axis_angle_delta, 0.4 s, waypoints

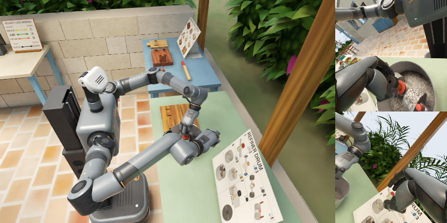R 568 -281 290, 41 29 -87, 71 50 50, 36, tips 17 20 123, 26 73 125, 6 73 125, -13 41 66. L 510 -57 142, 0 -1 -100, 63 77 -1, 33, tips 17 -21 123, 26 -69 125, 6 -70 125, -14 -42 56. Base. Camera 325 -835 1011, 8 73 -67, 99 -12 -2

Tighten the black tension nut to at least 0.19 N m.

right position: 0.0 0.0 0.0; rotation: 0.51 0.26 0.82 0.1; gripper: 3.6; thumb: 0.0 0.0 0.0; index: 0.0 0.0 0.0; middle: 0.0 0.0 0.0; ring: 0.0 0.0 0.0
left position: 0.2 0.2 0.1; rotation: 0.00 -0.01 -1.00 33.6; gripper: 1.8; thumb: 0.1 -1.9 -0.5; index: -0.1 1.1 -0.2; middle: 0.0 1.2 -0.4; ring: 0.0 0.1 0.0
base: 0.0 0.0 0.0
